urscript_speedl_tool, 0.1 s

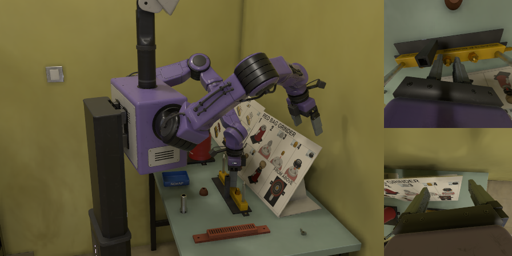R 419 481 1273, 39 90 20, 45 0 -89, 94. L 175 758 1362, 0 100 0, 7 0 100, 27. Base. Camera 814, 1 36 93, 100 -1 0

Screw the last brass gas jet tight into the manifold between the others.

speedl(in_tool([0.000, 0.000, 0.000, 0.00, 0.00, 0.00]), a=5) # right
rq_move(0) # right
speedl(in_tool([0.000, 0.000, 0.000, -0.01, 0.00, -1.92]), a=5) # left
rq_move(181) # left
set_base([0.000, 0.000, 0.00])
